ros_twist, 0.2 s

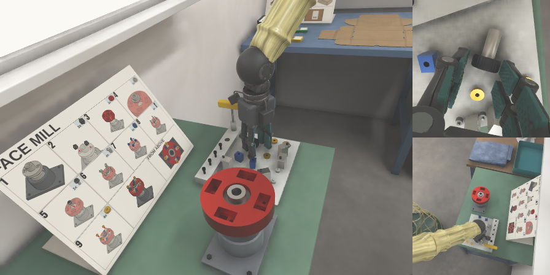R 748 -144 35, 1 0 -100, -70 -72 0, 42. Base. Camera 658 434 522, 30 -73 -61, -95 -28 -14

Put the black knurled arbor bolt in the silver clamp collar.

twist: {linear: {x: 0.000, y: 0.002, z: -0.003}, angular: {x: 0.00, y: 0.00, z: 0.00}}
gripper: {position: 0.002}
cmd_vel: {linear: {x: 0.000, y: 0.000}, angular: {z: 0.00}}
